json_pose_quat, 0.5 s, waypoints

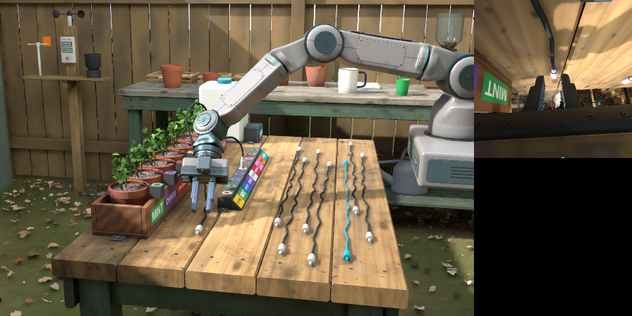R 666 368 43, -8 70 -71, -99 -12 -1, 23. Base. Camera 325 1576 487, 20 -95 -25, -98 -21 1
{"arm": {"position": [0.666, 0.368, 0.043], "rotation": [0.256, -0.694, 0.610, 0.283], "gripper": 0.023}, "base": [0.000, 0.000, 0.000]}

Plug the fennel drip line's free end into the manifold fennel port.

{"arm": {"position": [0.660, 0.409, 0.022], "rotation": [0.252, -0.690, 0.616, 0.284]}}
